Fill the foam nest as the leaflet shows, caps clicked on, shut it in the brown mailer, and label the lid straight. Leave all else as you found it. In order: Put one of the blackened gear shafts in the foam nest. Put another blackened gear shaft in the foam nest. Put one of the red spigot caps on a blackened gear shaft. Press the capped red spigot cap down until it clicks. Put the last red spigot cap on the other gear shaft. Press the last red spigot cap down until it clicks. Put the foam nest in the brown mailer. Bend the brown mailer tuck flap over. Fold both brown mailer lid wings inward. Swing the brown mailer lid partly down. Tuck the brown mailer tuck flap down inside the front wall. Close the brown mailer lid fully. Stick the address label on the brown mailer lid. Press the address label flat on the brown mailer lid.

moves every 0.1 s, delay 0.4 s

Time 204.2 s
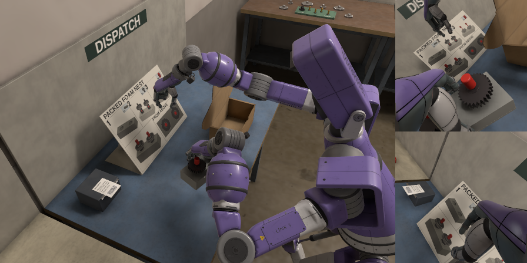C542 R470678487500600500400500501016t515525625i515569625m507543574r490540566e559664496 L508698429500600500572500430070t515496624i521412625m504411625r488411622e524683342

B494462494
B495463495
B495463495
B494464495
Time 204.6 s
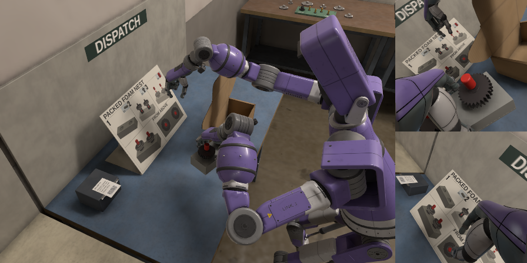C542 R480678504500600500400500503016t515525625i515569625m507543574r490540566e568664511 L516698445500600500571500429070t515496624i521412625m504411625r488411622e531683358

B495466495
B495467495
B495469496
B495471496
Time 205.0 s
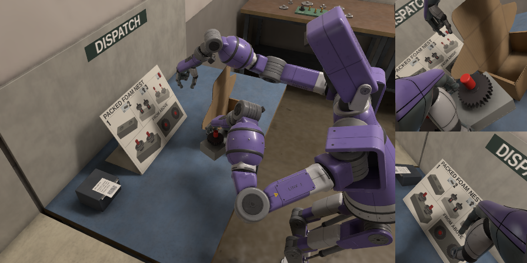C542 R490678521500600500400500504016t515525625i515569625m507543574r490540566e578664527 L525698462500600500570500428070t515496624i521412625m504411625r488411622e539683374

B496474496
B497477496
B497479497
B497482498
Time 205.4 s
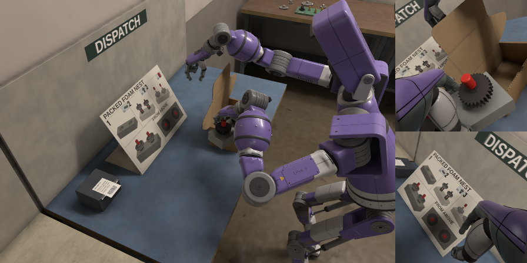C542 R498678536500600500400500506016t515525625i515569625m507543574r490540566e587664541 L533698476500600500568500427070t515496624i521412625m504411625r488411622e545683388

B498486498
B499490499
B499493499
hold
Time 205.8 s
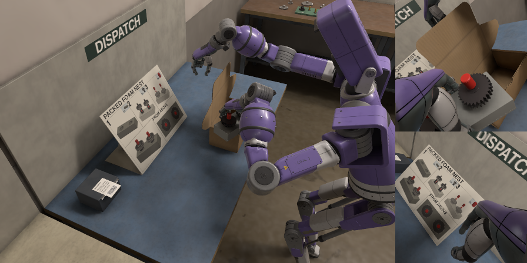C542 R504678546500600500400500507016t515525625i515569625m507543574r490540566e594664551 L538698486500600500568500426070t515496624i521412625m504411625r488411622e550683399

hold
hold
hold
hold
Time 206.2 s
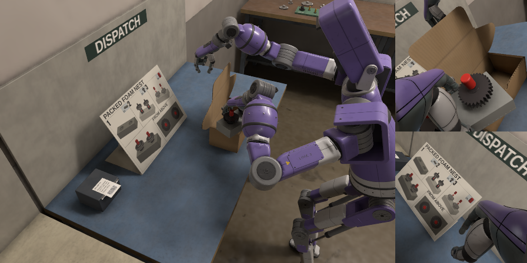C542 R507678550500600500400500507016t515525625i515569625m507543574r490540566e597664555 L541698489500600500567500426070t515496624i521412625m504411625r488411622e553683403

hold
hold
hold
L502491512502495498500
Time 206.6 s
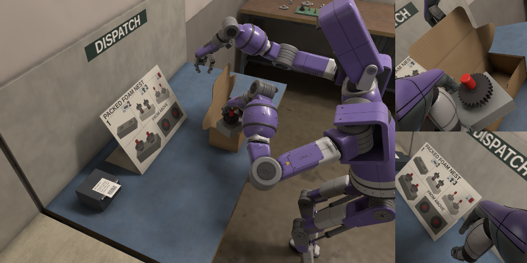C542 R507678550500600500400500507016t515525625i515569625m507543574r490540566e597664555 L541698489500600500567500426070t515496624i521412625m504411625r488411622e553683403

L503486525504489497500
L506492536504487498500
L509502540502487499500
L510508540500487499500
L508508537499487500500
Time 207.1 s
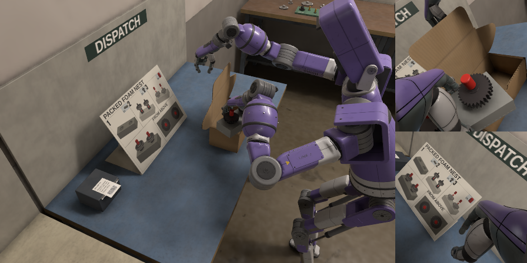C542 R507678550500600500400500507016t515525625i515569625m507543574r490540566e597664555 L541698491501600501570500428070t515497624i521412625m504411625r488411622e552683406

L503508530498486502500e500493538
L498507521497486502500e499486527
L497502511498492502500e499489514
L499498503500498501500e499496504
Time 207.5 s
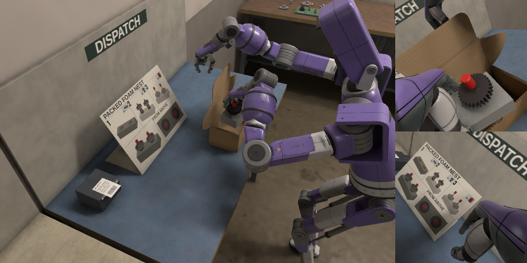C542 R507678550500600500400500507016t515525625i515569625m507543574r490540566e597664555 L544699508503600505583500444070t515496624i521412625m504411625r488411622e549684425

Le499498499
hold
L501495500500500500500
hold
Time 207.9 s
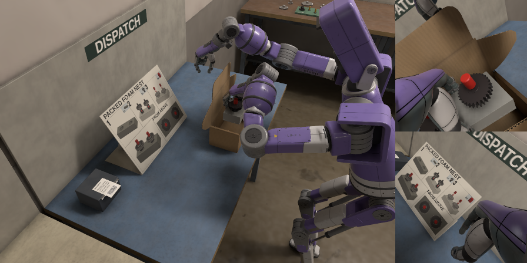C542 R507678550500600500400500507016t515525625i515569625m507543574r490540566e597664555 L544703518501600501591500459070t515496624i521412625m504411625r488411622e549681438

L499501501
L497509502
L496515502499500500500
L496518502
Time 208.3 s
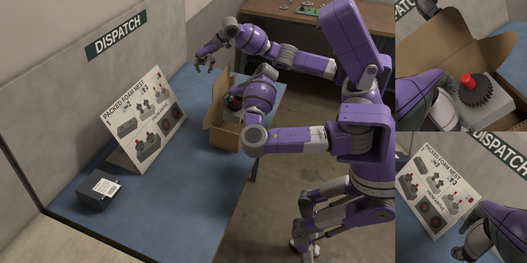C542 R507678550500600500400500507016t515525625i515569625m507543574r490540566e597664555 L544703518501600502591500459070t515496624i521412625m504411625r488411622e549680438

L498521502
L500523500
L500523499e503511495
L500523499e503510495
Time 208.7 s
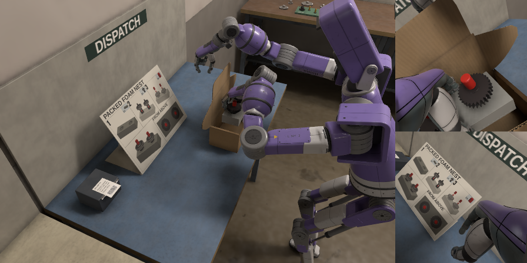C542 R507678550500600500400500507016t515525625i515569625m507543574r490540566e597664555 L543707518501600501591500459070t515496624i521412625m504411625r488411622e550683437

L501523500e503511496
L501523500e504511497
L501522500e504510497
L501517500m499512498r501506500e503508498
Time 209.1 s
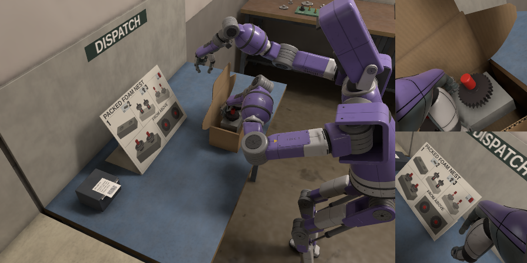C542 R507678550500600500400500507016t515525625i515569625m507543574r490540566e597664555 L542719519501600501591500459070t515496624i521412625m504411625r488411622e551688436

L501514500e502507498
L500509500e502504499
L500505500e501502499
hold
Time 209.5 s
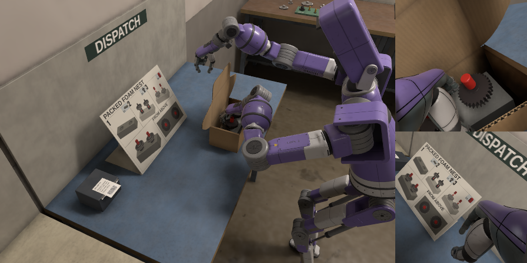C542 R507678550500600500400500507016t515525625i515569625m507543574r490540566e597664555 L542730519501600501591500459070t515496624i521412625m504411625r488411622e553694434

hold
hold
L501501499t500467496i501518499m500509499r500504500
Lt500489500i500506500m500503500r500501500
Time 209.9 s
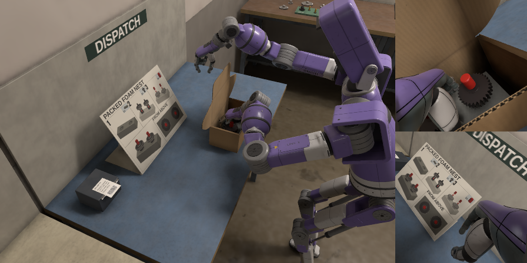C542 R507678550500600500400500507016t515525625i515569625m507543574r490540566e597664555 L542736519501600501591500459070t515496624i520412625m503411625r488411622e554696433

Lt500501500i500499500m500499500r500499500
L500501500m500499500r500499500
Lt500502500i500499500m500499500r500498500
Lt500502500i500498500m500498500r500497500
Lt500505500i500495500m500494500r500494500
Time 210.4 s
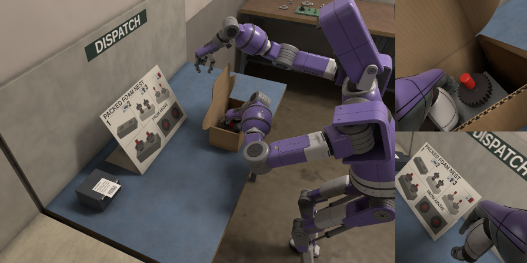C542 R507678550500600500400500507016t515525625i515569625m507543574r490540566e597664555 L542736519500600501591500459071t515497624i521411625m503411625r488411622e554697433

Lt500503500i500494500r500496500
Lt500501500i500497500m501498500
Lt500499500
Li500501500
hold
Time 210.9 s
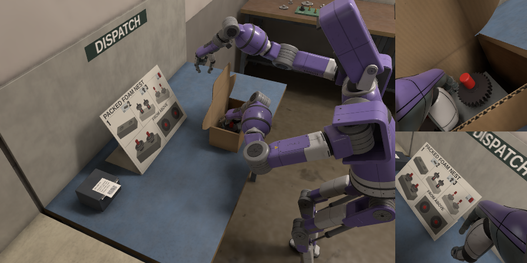C542 R507678550500600500400500507016t515525625i515569625m507543574r490540566e597664555 L542737519500600501591500459079t515501624i521408625m503407625r488407622e554697433

hold
Rt500499500i500501500m499501501
Rt500492501i500511502m499499510r500499505
Rt500479502i500523502m498512533r500501524
Rt500470499i502529499m498542547r498527550
Rt500471497i505524497m498556539r497554550
Ri506515497m499545517r497563528
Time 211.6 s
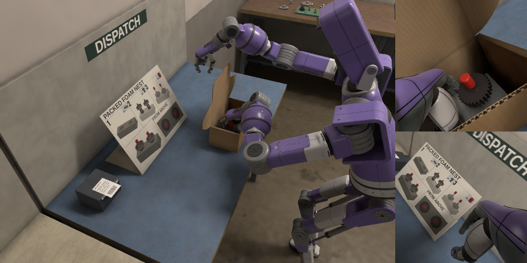C542 R507678550500600500400500507016t515525625i515569625m507543574r490540566e597664555 L542737519501600501591500459082t515502624i521405625m504405625r488405622e554697433

Rm500524502r500536507
Rm500513499r501517498
Rr501508498
hold
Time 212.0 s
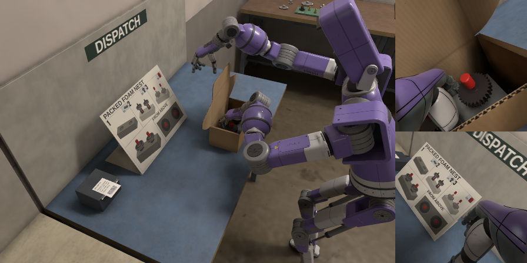C542 R507678550500600500400500507077t515496625i517599626m504578623r488563617e597664555 L542737519501600501591500459082t515502624i521405625m504405625r488405622e554697433

R503499503497501501500t500508502i500496501m500494500r500497499 L500495500
R513498513486505503500t500514502i500490501m500488500r500489500 L500482500
R525498523477509505500t500515501i500489500m500488500r500487500 L500471500
R536500527474511506500t500511500m500488500r500487500 L501467501e494483505
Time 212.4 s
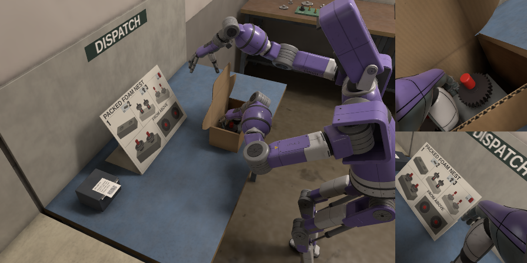C542 R507678550500600500400500507096t515488623i521605625m504604625r488602623e597664555 L542737519501600501591500459082t515502624i521405625m504405625r488405622e554697433

R544502524474511506500t500509499i500492499m500489500r500489500 L501466501e494481506
R547505516475510506500t500504500i500495500m500495500r500494500 L500467500e495482506
R543510507474511506500t500504500i500495500m500496500r500497500 L501466499
R531517496474511506500t500503500i500499500m500499500 L507465497
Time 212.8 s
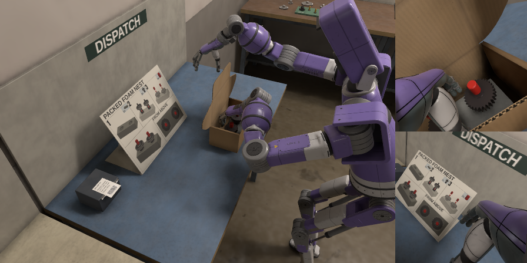C542 R511677553497599487401498513084t515498625i521596627m504598625r488598621e602670563 L542731519500600501591500459082t515502624i521405625m504405625r488405622e553694434

R517519490479509505500t500499500 L512464494502501501500t500496500i500505500m500504500r500503500
R507512492488505502500t500501500i500498500m500499500 L515461491508505501500t500490500i500510500m500509500r500509500
Rt500505500i500495500m500497500 L514457491513509500500t500493501i500504501m500502500r500506500
Rt500499500i500499500m501500500 L510453495514509500500t500499500i500501500m500501500r500501500e495487483
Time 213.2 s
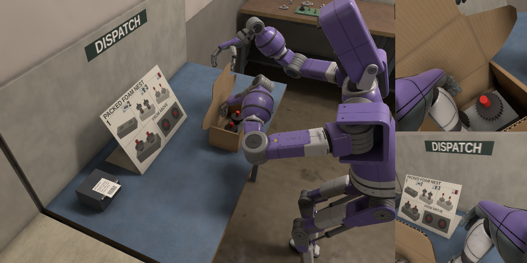C542 R531679560480583449405497532064t515508625i521587625m504587625r488586621e621689575 L542715519500600501591500459082t515502624i521405625m504405625r488405622e551686436

Rt500499500i501500500m500499500 L504448500513507499500t500497500i500503500m500504500r500502500e495481490
Ri500501500 L498447505510505498500t500490500i500506500m500504500r500504500
L492447509507503498500t500501500i501500500m500501500r500500499
L487449513505501498500t500499500i500501500m500502500r500502500
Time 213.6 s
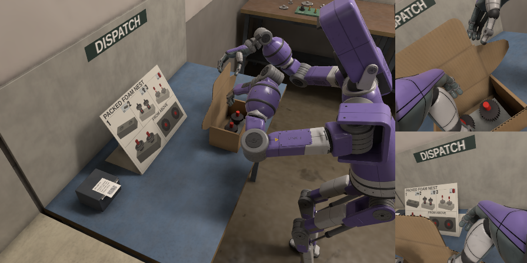C542 R535683557471571436409500541061t515509625i521585625m504585625r488586621e628699575 L548700516500600509589505455069t515496624i521412625m504411625r488410622e549682432

L482452516503499497500t500489498i500508499m500505499
L475459521500497496500t500502500i500499500m500501500r500501500
L471470524498495495500t500502500i500499500m500501500r500501500
L473493523496491494500m500499500
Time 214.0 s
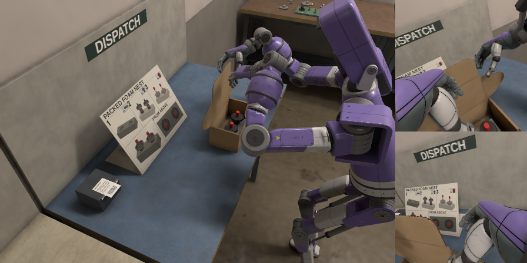C542 R535683557471571436409500541060t515509625i521584625m504584625r488586621e628699575 L548674518503596527584512448060t515489625i521415626m504414625r488414622e547672432

L480512517494490495500
L489512508496493498500
L496504502
hold
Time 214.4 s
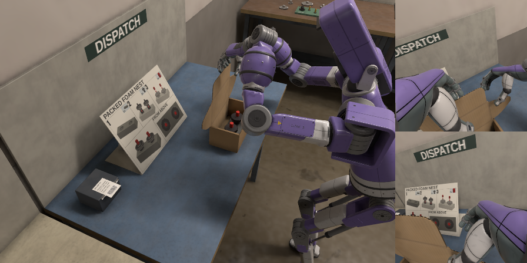C542 R535683557472571436409500541060t515509625i521584625m504584625r488586621e628699575 L538656527508596528587507451059t515490625i521416626m504416625r488414622e548659443

hold
R496508493 L500508500500500500500
R492516486 L500515500
R490519482 L500518499
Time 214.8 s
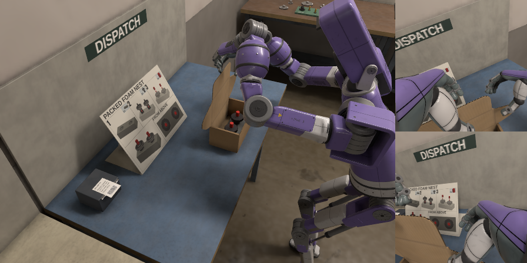C542 R535683557472571436409500541060t515509625i521584625m504584625r488586621e628699575 L532659531511597524591500460060t515491625i521416625m504416625r488415622e550657449

R490517484 L500517499e498509493
R490512491 L500517499
R490507498 L501515498
R493503500 L508509496
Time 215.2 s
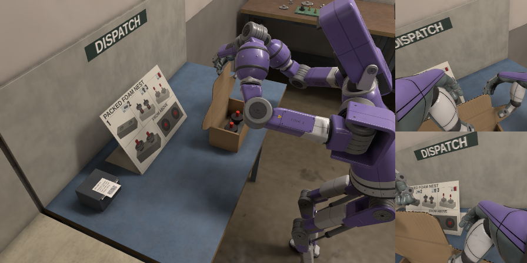C542 R533687554472571436409500540060t515509625i521584625m504584625r488586621e627701573 L532662531510597524592500460060t515491625i521416625m504416625r488415622e550660448

L516501493
L521499491
L521502491
Rt500503500 L520506491e498499491
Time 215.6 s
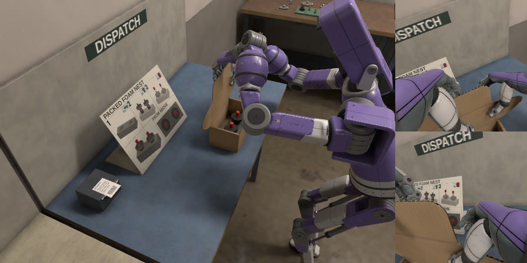C542 R529692550472571436409500541060t515509625i521584625m504584625r488586621e625704570 L533669531510597524592500460060t515491625i521416625m504416625r488415622e549664445

Rt501506500 L519510492e497496487
Rt501508500 L517515493i500502500r500503500e498501490
Rt501510500 L514519494m500504501
Rt501510500 L511522495r500504500
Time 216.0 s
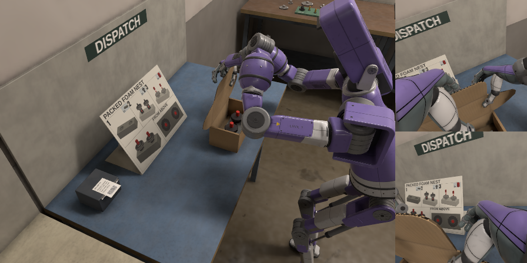C542 R529692549472571435409500540064t514505624i521584625m504584625r488586621e625704570 L540670527510597524592501460061t515491625i521415625m504414625r488414622e548666443

Rt501511500 L509524497m500505501
L506525498
Rt501511500 L504525499i500499500m499506500r499503500
Rt501510500 L501516500m499505500r499500500
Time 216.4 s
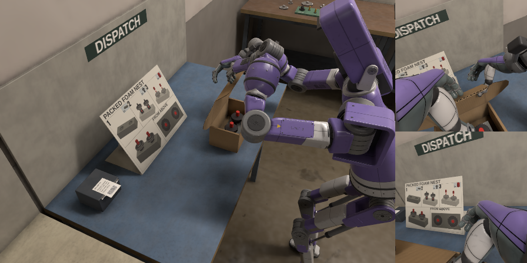C542 R529692549471571436409500541064t514504624i521584625m504584625r488586621e625704570 L548675524509597525592502460061t515491625i521416625m504413625r488413621e548666439

Rt501509500 Lm499503500r500499500
Lm500499500r500498500
Rt501507500 Lm500497500r500498501
R500498502t501506500 L499500501
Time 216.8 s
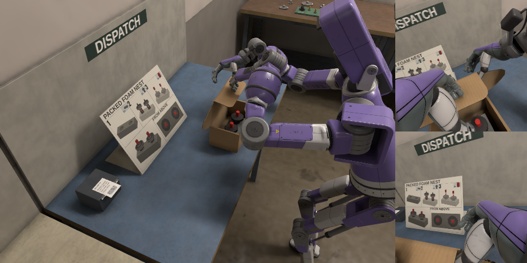C542 R529693549471571436409500541060t515509624i521584625m504584625r488586621e625704570 L551684523509597524592501460059t515491625i521416625m504417626r488417621e548672437

R506491507500500500500t502505500 L497489502
R513482513t501504500r500497500 L495477503
R516476519t500499500i500498500m500498500 L490472505
R514476524501500499500t499496500 L484473506500500499500t500498500i500502500m500502500r500501500
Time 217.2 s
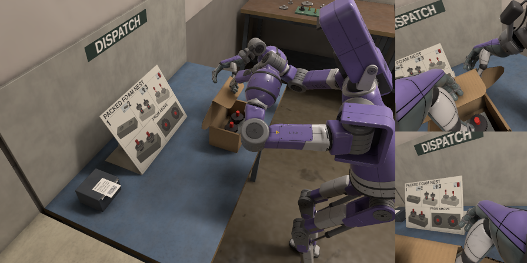C542 R529693549472571435409500540057t515512624i521584625m504584625r488586621e625704570 L551685523510597524592501460059t515491625i521415625m504418626r488415621e548673437

R503482534502502497500 L475473506503500496500t500494500i500503500r500502500
R492492542503505495500t499497500 L469474501506499494500t501484499i500509500m501505499
R488508537505508497500 L465479486508498493500t499500500i500501500m501500500
R489519528506510500500t500499500 L462484472509498492500t499504500m500499500e497504469
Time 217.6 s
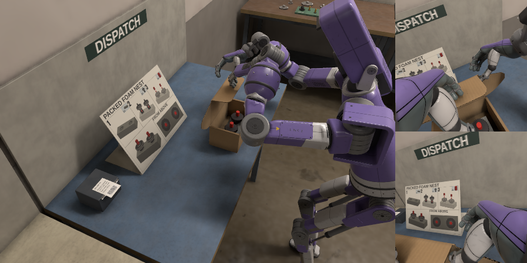C542 R533686555471571436409500541053t516516624i521584625m504584625r488583621e627701573 L548677524510597524591500460060t515491625i521415625m504416626r487415622e548668439

R494515514503507501500 L462494465509498494500t499508500e498509462
R498506504501503501500 L462503464508497496500
R500502500 L461511466507497497500
L461515468506497498500
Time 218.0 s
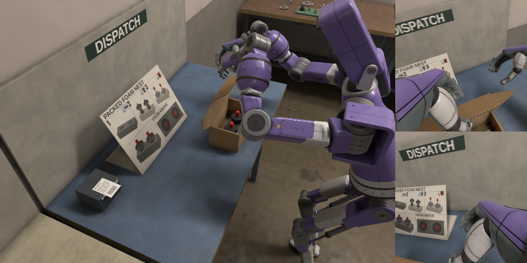C542 R531683571471575441412502547055t515512624i521582625m504582625r488583621e625693577 L536666523518593531592495461045t516481624i521422625m504420625r487417622e547664437

L461520469506497498500
L461524470506496499500
L462527473507496500500
L465529476508496501500
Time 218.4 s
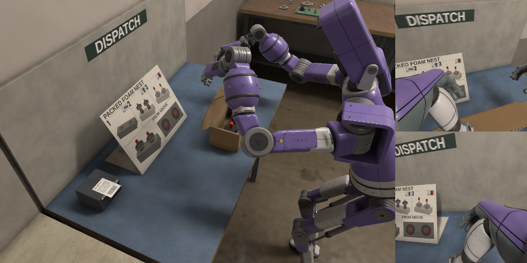C542 R530687575466576445415500552055t515512624i521582625m504582625r488583621e627694577 L519666508523587543593493463056t515489624i521418625m504418625r487417622e547669422

L472531481508495501500
L479529486508495502500
L489518493505497502500
L497506498e502502494
